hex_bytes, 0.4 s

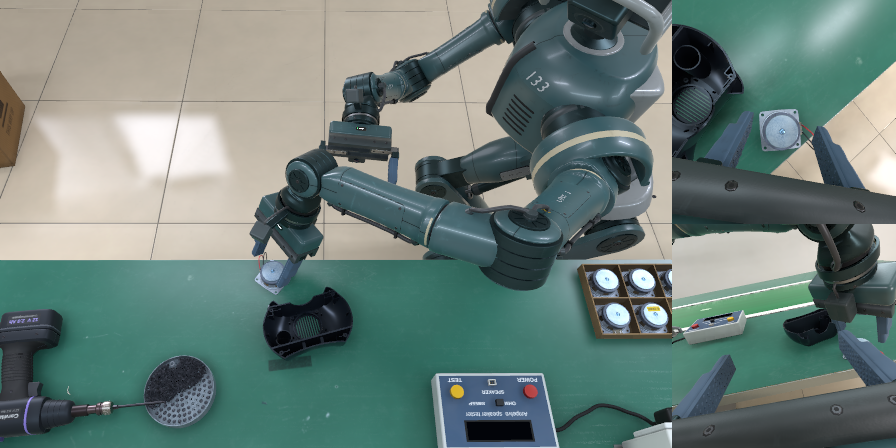R 45 719 501, -8 12 -99, -100 -6 7, 110. L -99 781 385, -35 90 -27, -62 -1 78, 64. Camera 837, 1 86 51, 100 -1 0

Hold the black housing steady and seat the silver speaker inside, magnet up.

80080080080080080000078F7FA8F08098078046B9
